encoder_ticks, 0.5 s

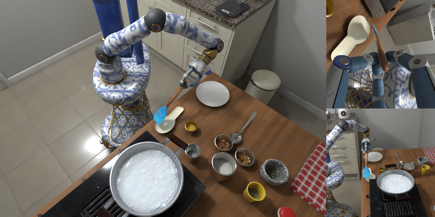R joints -82 48 12 77 137 -107 27, 216 402 197, 58 -63 -51, -44 -77 45, 5, tips 0 -10 144, 11 9 146, -7 -2 142. Torso joints 476. Camera 902 328 965, -58 -3 -82, -2 100 -2
1120,2595,2186,2920,3604,831,2353,5,0,-10,144,11,9,146,-7,-2,142,476

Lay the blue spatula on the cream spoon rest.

1115,2597,2211,3007,3543,891,2281,5,0,4,135,-11,-8,129,13,-8,129,476
